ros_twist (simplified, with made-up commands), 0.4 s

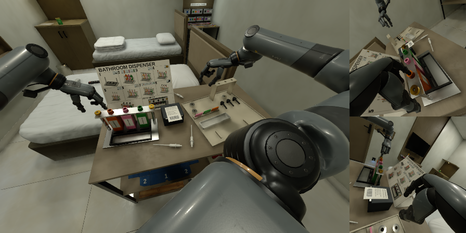R 432 -501 242, 16 30 -94, 82 48 29, 19, tips 17 22 124, 26 72 125, 6 44 75, -13 40 67. L 654 6 189, 0 0 -100, 33 94 0, 54, tips 17 -1 125, 28 -95 126, 6 -49 100, -13 -40 66. Base. Head -38 48. Camera 112 -49 563, 53 -41 -74, -62 -79 0

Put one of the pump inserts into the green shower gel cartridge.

right_twist: {linear: {x: 0.000, y: 0.000, z: 0.000}, angular: {x: 0.00, y: 0.00, z: 0.00}}
right_gripper: {position: 0.019}
right_thumb: {thumb_x: 0.000, thumb_y: 0.000, thumb_z: 0.000}
right_index: {index_x: 0.000, index_y: 0.000, index_z: 0.000}
right_middle: {middle_x: 0.000, middle_y: 0.000, middle_z: 0.000}
right_ring: {ring_x: 0.000, ring_y: 0.000, ring_z: 0.000}
left_twist: {linear: {x: 0.000, y: 0.000, z: 0.000}, angular: {x: 0.00, y: 0.00, z: 0.00}}
left_gripper: {position: 0.071}
left_thumb: {thumb_x: 0.000, thumb_y: 0.006, thumb_z: -0.002}
left_index: {index_x: -0.001, index_y: -0.004, index_z: -0.001}
left_middle: {middle_x: 0.000, middle_y: 0.004, middle_z: -0.021}
left_ring: {ring_x: 0.000, ring_y: 0.000, ring_z: 0.000}
cmd_vel: {linear: {x: 0.000, y: 0.000}, angular: {z: 0.000}}
head: {pan: 0.00, tilt: 0.00}
